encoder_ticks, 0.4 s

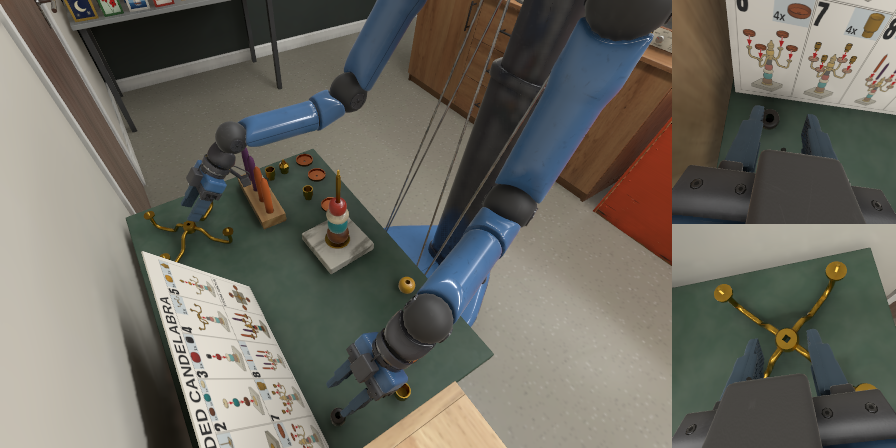R joints 2 26 66 1 -50 -2, 740 -230 838, 67 0 -75, 0 -100 0, 48. L joints 19 12 86 17 -60 -24, 638 348 833, 66 -3 -75, -4 -100 1, 43. Torso joints 676. Base. Camera 738 485 1519, -33 -54 -77, -86 52 0
2066,2344,2800,2065,1476,2024,48,2262,2189,3022,2236,1370,1770,43,676,0,0,2048

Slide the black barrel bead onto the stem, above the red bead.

2066,2345,2799,2065,1476,2024,48,2263,2224,2906,2232,1463,1766,43,676,0,0,2048
